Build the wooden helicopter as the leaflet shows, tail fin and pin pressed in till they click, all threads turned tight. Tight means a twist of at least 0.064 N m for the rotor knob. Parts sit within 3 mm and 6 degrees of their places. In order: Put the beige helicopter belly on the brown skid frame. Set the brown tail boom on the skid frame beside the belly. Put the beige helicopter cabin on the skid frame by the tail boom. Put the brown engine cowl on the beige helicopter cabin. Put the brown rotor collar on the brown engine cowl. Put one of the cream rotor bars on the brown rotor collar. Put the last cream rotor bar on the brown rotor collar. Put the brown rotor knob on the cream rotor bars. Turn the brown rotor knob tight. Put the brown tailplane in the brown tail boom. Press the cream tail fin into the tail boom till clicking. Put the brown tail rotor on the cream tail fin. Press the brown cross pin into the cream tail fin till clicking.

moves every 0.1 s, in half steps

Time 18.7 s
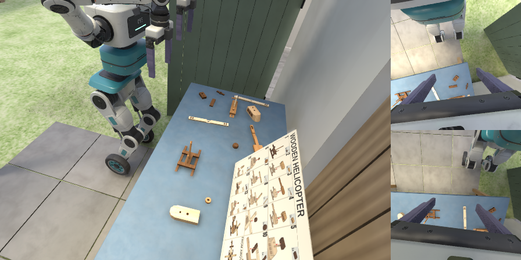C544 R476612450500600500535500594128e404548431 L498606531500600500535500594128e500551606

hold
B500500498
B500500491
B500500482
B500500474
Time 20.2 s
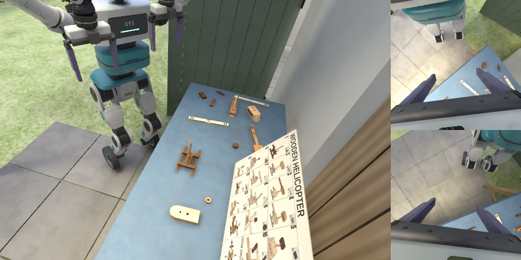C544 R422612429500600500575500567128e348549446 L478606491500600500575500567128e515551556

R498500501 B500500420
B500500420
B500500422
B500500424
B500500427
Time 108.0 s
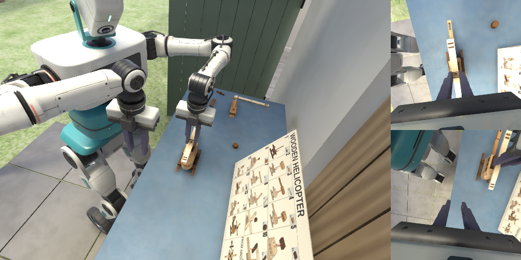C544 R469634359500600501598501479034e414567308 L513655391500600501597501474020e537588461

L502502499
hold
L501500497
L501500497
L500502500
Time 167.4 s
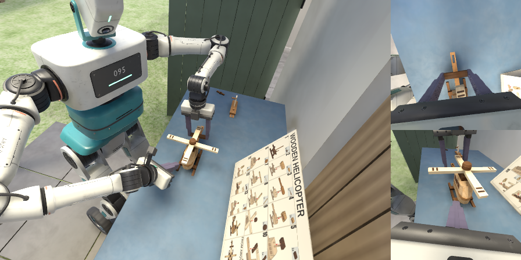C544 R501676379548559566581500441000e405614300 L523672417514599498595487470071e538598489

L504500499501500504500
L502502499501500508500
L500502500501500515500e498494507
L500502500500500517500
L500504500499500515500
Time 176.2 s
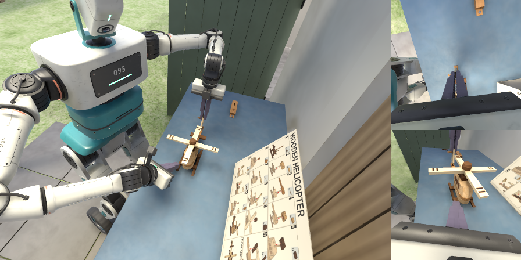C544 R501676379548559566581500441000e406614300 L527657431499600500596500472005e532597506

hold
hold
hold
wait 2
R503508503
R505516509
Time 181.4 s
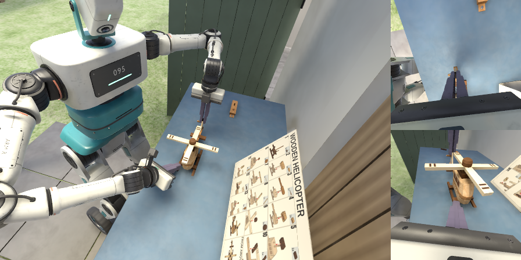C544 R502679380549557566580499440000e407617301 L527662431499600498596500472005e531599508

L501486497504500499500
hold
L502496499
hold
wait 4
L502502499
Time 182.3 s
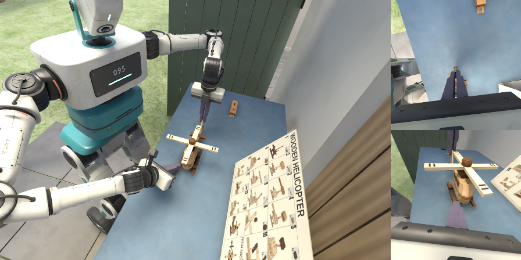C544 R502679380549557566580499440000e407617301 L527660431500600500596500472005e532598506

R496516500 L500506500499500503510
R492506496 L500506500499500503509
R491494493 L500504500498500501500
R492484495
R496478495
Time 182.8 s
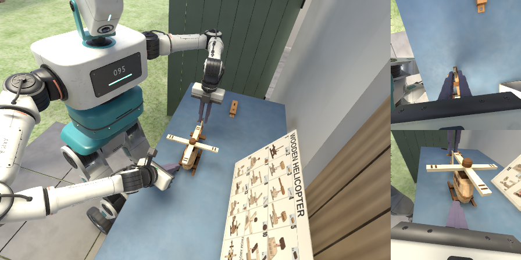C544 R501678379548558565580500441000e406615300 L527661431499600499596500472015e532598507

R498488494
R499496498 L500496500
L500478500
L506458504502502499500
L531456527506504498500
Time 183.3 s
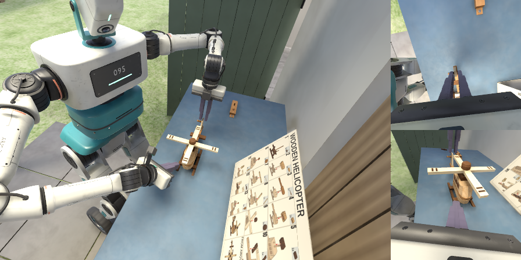C544 R501676379548559565580500441000e405614300 L527656432500600499596500471014e532597507

L559464551511506496506
L574478567516508496500
L578486573519508493515
L578492578521508492500
L577496580521510492509e487494522
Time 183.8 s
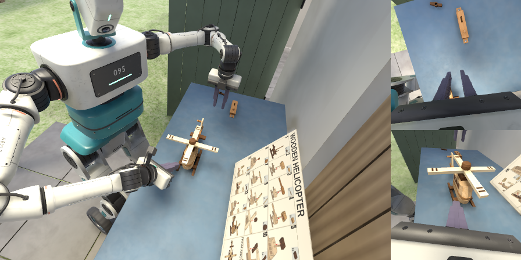C544 R501676379548559565580500441000e405614300 L547650449505599513594500465029e529596513

L574500585522512490500
L573500588523512487510
L567504588523512487500
L564508592523512487509
L557510596523512487500
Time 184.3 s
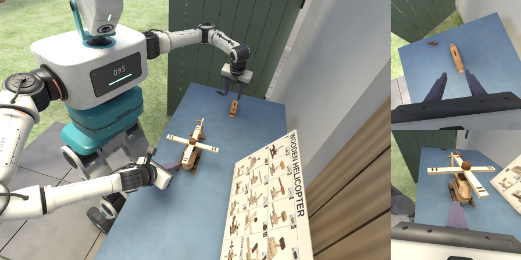C544 R501676379548559565580500441000e405614300 L564650471515594530589500455057e524596520

L550512599523512487509
L538518601522512485500
L523522602522512485510
L501528600520512486500
L482536594519512487500
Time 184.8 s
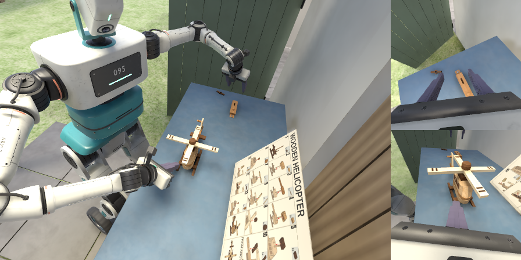C544 R501676379548558565580500441000e405614300 L574656502532582548583500445076e512599533

L462542580517510487500
L446546567515508488500e431500545
R500500500e500500500 L438554551512508491500e439500536
Re502492499 L439558536509506495503
L458550520505502496500
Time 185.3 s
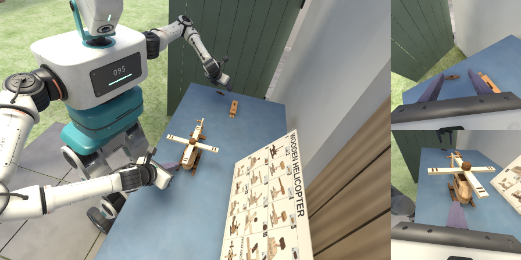C544 R501676379548558565580500441000e405613300 L560670519544572554578499438076e495598544

L477540508
L492522501
L498506501
hold
hold
hold
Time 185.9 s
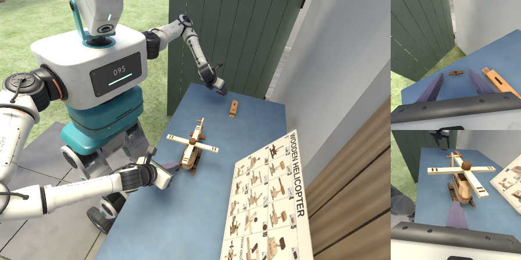C544 R501676379548559565580500441000e406613300 L557675520544571555578500438079e495598544

hold
hold
L505510509
L513520519
L514522520
L513520517
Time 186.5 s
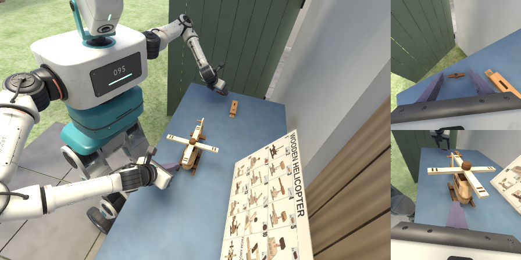C544 R501676379548559565580500441000e406613300 L559679524544571555578500438079e495598544

L511518513
L509514512
hold
L501502502
hold
L500500500500500500460
L500500500500500500460
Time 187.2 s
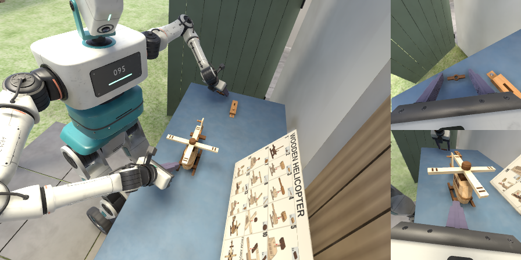C544 R501676379548559565580500441000e406613300 L561681526544571555578500438079e495598544

L500500500500500500460
hold
L500500500500500500460
L500500500500500500490
L500500500500500500490
L500500500500500500490
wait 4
L499476498
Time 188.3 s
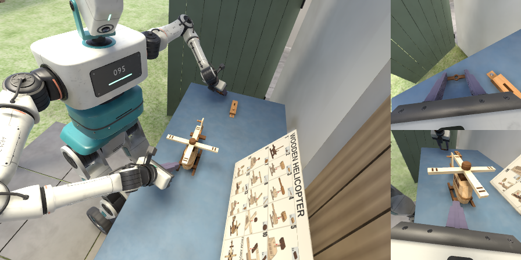C544 R501676379548559565580500441000e406613300 L561681526544571555578500438055e495598544

L497450492499502503500
L488432474490508508500e456500519
L481424454482518515500e443502519
L469430435475526524500e453508517
L461444418471532532500
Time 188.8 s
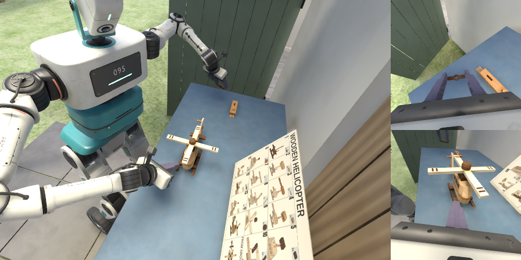C544 R501676379548558565580500441000e406613300 L558665518542579543572500430055e484598549

L458460409471536536500
L453472407472536540500
L453478407473536542500e538508488
L451482409476536545500e553506482
L450488412481536546500e565500474
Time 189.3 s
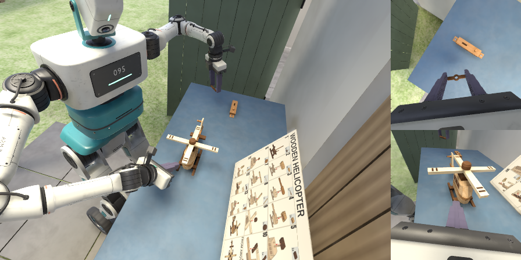C544 R501676379548559565580500441000e406613300 L544655491514599507541500409055e490600546

L451490414483536547500
L450494416486536548500
L450496416490536548500
L450496416495536549500
L450498416497536548500
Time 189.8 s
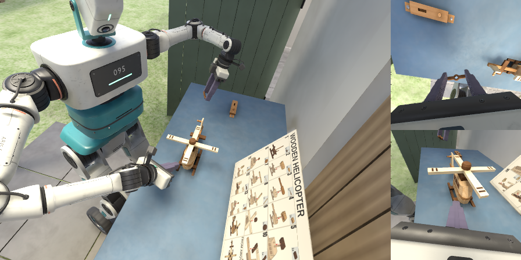C544 R501676379548559565580500441000e406613300 L530653467469595499506501400055e513598532

L451502414498534548500
L452506411502534546500e586508391
L456514410507532542500e574514379
L463522411506526534500e558520380
L477536421504516522500
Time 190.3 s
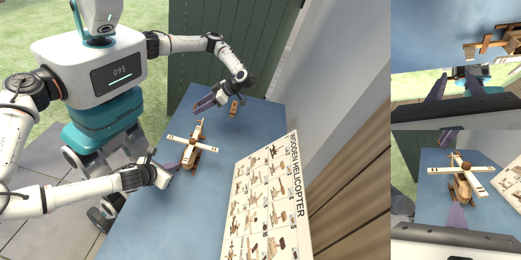C544 R501676379548559565580500441000e406613300 L518655445437576516477501403055e534601501

L495546434501508508500
L511540460
L522526483
L515512494
hold
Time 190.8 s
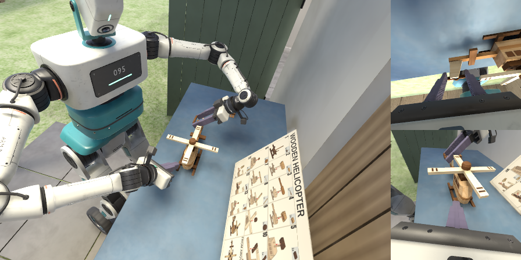C544 R501676379548559565580500441000e406613300 L519665433432571520471500404055e537606489

L500500500500500500500
hold
hold
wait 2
L504500500
L508502499
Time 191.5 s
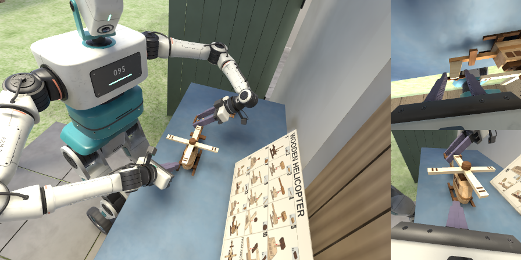C544 R501676379548559565580500441000e406613300 L520665433432571520471500404055e537606489

L508500497
L506500498
L506500498
L504500500
L504502500
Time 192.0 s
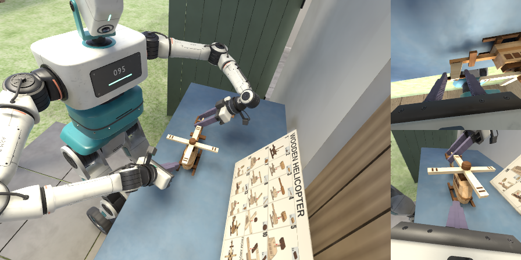C544 R501676379548559565580500441000e406613300 L521665433432571520471500404055e538606488

L504502500
L506500498
L506500498
L506500498
L504498499
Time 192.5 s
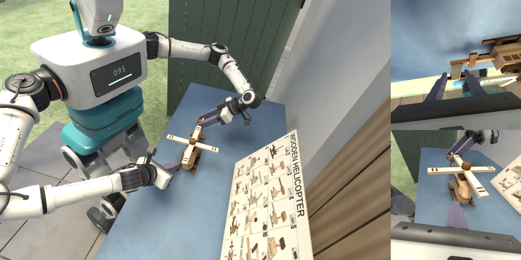C544 R501676379548559565580500441000e406613300 L523665432432571520471500404055e538606487

L503498497
hold
L504500499
L506500500
hold
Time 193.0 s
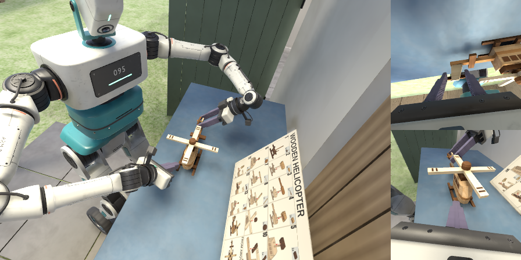C544 R501676379548559565580500441000e406613300 L524665432432571520471500404055e538606486

hold
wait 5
L508500497500498500500
L514500497500498500512
L510500498
L504502499
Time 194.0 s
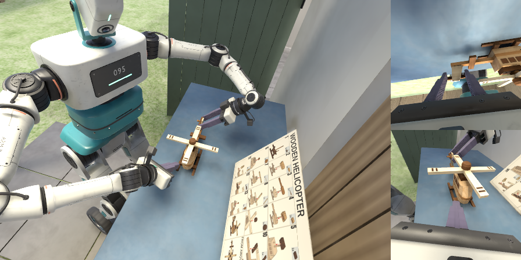C544 R501676379548559565580500441000e406613300 L526665431432571520472500404055e538606485

hold
L500500500
hold
L502496499
L508480497e501484497
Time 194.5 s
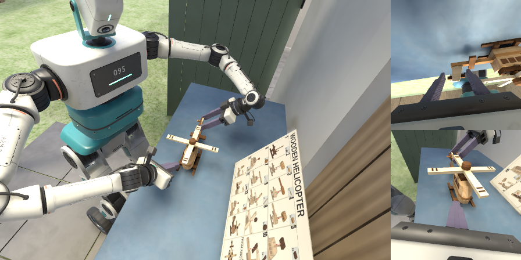C544 R501676379548559565580500441000e406613300 L526664431432571520472500404067e538606485

L516462498499498498500e502470499
L533454515496492489500e499462526
L551456539495486481491
L560470559494480472500
L566488569494476466483
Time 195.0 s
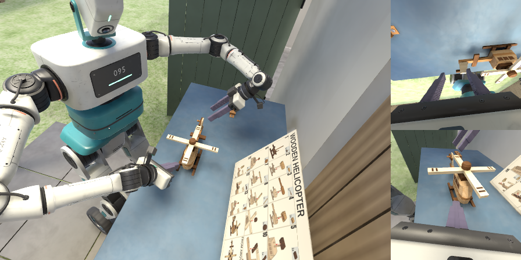C544 R501676379548558565580500441000e406613300 L537654439441580510482500402067e536598495

L568502575497474463500
L569508577499474462492
L570514579500474460500e454490583
L569520581502474459492
L566524580503474463500
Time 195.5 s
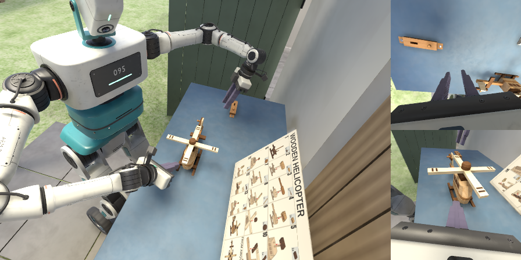C544 R501676379548558565580500441000e406613300 L556657460475597498508500400034e525596519

L565530578506474464500
L559536574507478467500
L550542567505484475500
L534540545503490486500
L517534523502496495500
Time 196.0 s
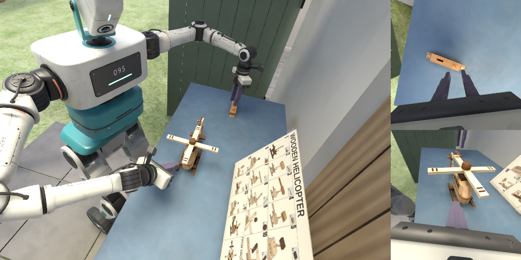C544 R501676379548559565580500441000e406613300 L570666478499600499525499403034e515598530

L507520508
hold
hold
hold
hold
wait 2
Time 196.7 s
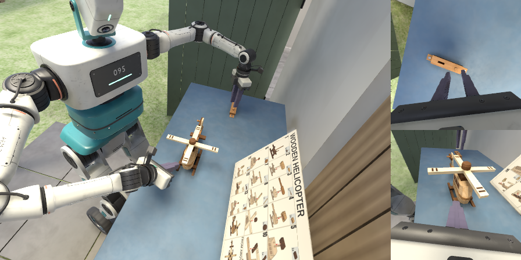C544 R501676379548559565580500441000e406613300 L571669480501600500526500403034e515598530

L500516500
L499532498
L500534500
L500530500
L500526500
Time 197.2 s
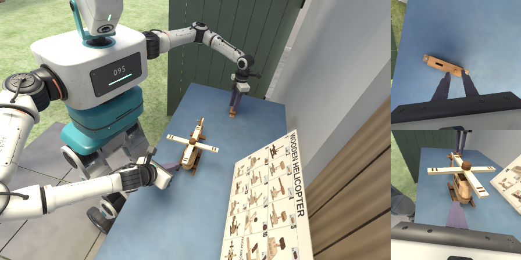C544 R501676379548559565580500441000e406613300 L571676480501600500526500403034e516599530

L500522500
hold
L500502500
hold
L500500500499500498466
